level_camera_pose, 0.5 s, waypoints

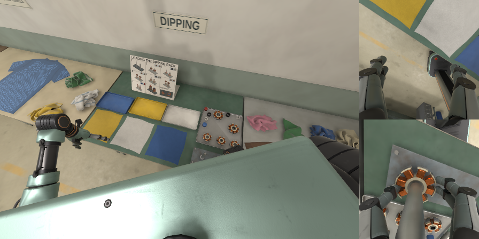R 270 820 134, 0 100 0, -99 0 -11, 71, tips 0 -48 145, 12 40 147, -12 40 147. L -478 641 208, 0 100 0, 97 0 23, 126, tips 0 75 145, 12 -74 147, -12 -74 147. Base. Camera 873, 0 88 48, 100 0 0
R567705284500600500401500489071t500500500i500500500m500500500 L381660302500600500597500523126t500500500i500500500m500500500 B500500500

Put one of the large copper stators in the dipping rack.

R567706283500600500401500489057t500517499i500486498m500486498
